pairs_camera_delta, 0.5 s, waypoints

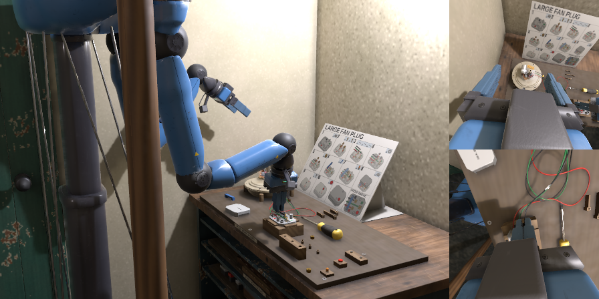R 174 185 1639, -3 89 45, 92 -15 35, 6. L 59 -147 1906, 71 54 45, 41 20 -89, 94. Base. Camera 638, -2 -97 -23

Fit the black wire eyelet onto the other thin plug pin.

R: position x=+0 y=-7 z=-6 rotation rx=-1.4 ry=-0.3 rz=+0.1 grip=+2 | L: position x=+1 y=+0 z=+0 | base forward=+0 left=+0 turn_left=+0.0
